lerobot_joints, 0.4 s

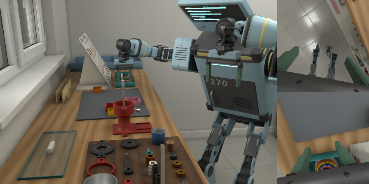R joints -45 56 93 115 89 -106 -56, 201 -623 920, 0 -1 -100, 72 -69 1, 57. L joints 145 30 -85 109 115 -98 82, 421 99 1051, 0 0 -100, 0 -100 0, 110. Torso joints 346. Base. Camera 1476 542 1328, -74 -61 -28, -63 77 -2
{"right_j1.pos": -44.9, "right_j2.pos": 55.6, "right_j3.pos": 93.4, "right_j4.pos": 115.4, "right_j5.pos": 88.6, "right_j6.pos": -106.4, "right_j7.pos": -55.8, "right_grip.pos": 52, "left_j1.pos": 144.9, "left_j2.pos": 30.3, "left_j3.pos": -85.2, "left_j4.pos": 109.3, "left_j5.pos": 115.0, "left_j6.pos": -98.5, "left_j7.pos": 81.9, "left_grip.pos": 100, "t1.pos": 346.1, "forward.pos": 0.0, "left.pos": 0.0, "turn_left.pos": 0.0}

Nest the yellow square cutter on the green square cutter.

{"right_j1.pos": -44.9, "right_j2.pos": 68.2, "right_j3.pos": 89.6, "right_j4.pos": 119.9, "right_j5.pos": 91.6, "right_j6.pos": -103.0, "right_j7.pos": -38.5, "right_grip.pos": 52, "left_j1.pos": 144.7, "left_j2.pos": 30.3, "left_j3.pos": -85.3, "left_j4.pos": 109.4, "left_j5.pos": 114.9, "left_j6.pos": -98.3, "left_j7.pos": 81.9, "left_grip.pos": 100, "t1.pos": 347.5, "forward.pos": 0.1, "left.pos": -0.1, "turn_left.pos": 0.0}
